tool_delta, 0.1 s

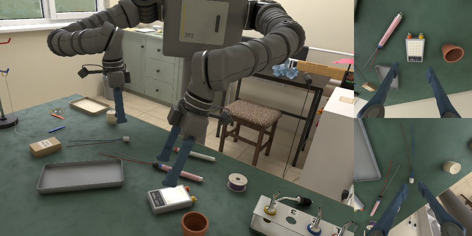R -160 394 799, 10 99 3, -30 0 95, 30. L 4 383 518, -31 95 -5, 20 1 -98, 80. Camera 491, 3 44 90, 100 -7 0

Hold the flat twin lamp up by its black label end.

R499496525502499516500 L504503527494497485500
